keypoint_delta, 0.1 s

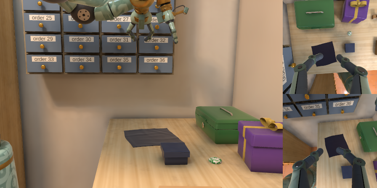R -3 -43 738, -2 70 71, 100 0 3, 21, tips 0 -17 96, 0 16 97. L 111 -42 823, 31 95 -2, -6 0 -100, 22, tips 0 16 96, 0 -16 97. Camera 299, 0 16 99, 100 -1 0

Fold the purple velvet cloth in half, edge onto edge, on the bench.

R500520501495500499504500499t500500500i500500500 L501520500499501496500500505t500500500i500500500
